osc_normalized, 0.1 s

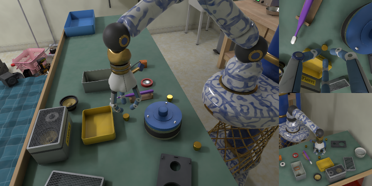R 586 8 959, 0 2 -100, 4 100 2, 29, tips 0 -23 146, 19 11 147, -20 11 147. Base. Camera 684 469 1413, -24 -72 -65, -94 35 -4

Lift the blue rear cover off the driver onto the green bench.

[-0.087, 0.059, 0.070, 0.000, -0.003, 0.101, 0.41, 0.000, 0.000, 0.000, 0.000, 0.000, 0.000, 0.000, 0.000, 0.000, 0.000, 0.000, 0.000]
